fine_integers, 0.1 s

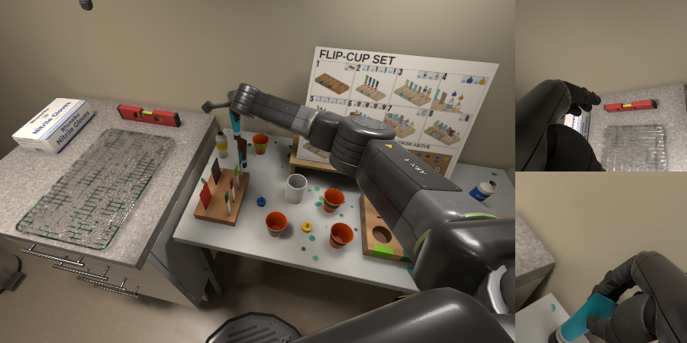R 734 -148 106, 27 -2 -96, 96 -7 28, 7, tips 14 35 124, 24 57 126, 6 58 125, -10 40 63, -21 40 56. L 583 93 513, 0 0 -100, -100 0 0, 96, tips 15 12 123, 21 -106 124, 4 -106 125, -13 -107 122, -28 -104 102. Base. Head -17 50. Camera 72 -23 618, 61 -19 -77, -29 -96 0
73417,-14784,10572,21431,19918,2819,718,1423,3523,12436,2355,5650,12603,585,5832,12521,-962,4026,6314,-2130,3957,5644,58251,9257,51295,22216,-22200,-8,9600,1508,1200,12308,2108,-10565,12424,399,-10619,12530,-1252,-10690,12154,-2812,-10438,10221,0,0,0,-2979,8717

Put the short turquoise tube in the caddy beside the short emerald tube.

73454,-14773,11228,21427,19914,2827,0,1755,5777,11549,2085,4302,12090,590,4745,12029,-962,4026,6011,-2023,4058,5446,58238,9244,51305,22215,-22203,-25,9600,1508,1199,12309,2108,-10565,12424,400,-10619,12530,-1252,-10690,12154,-2812,-10438,10221,-2,14,0,-2975,8705
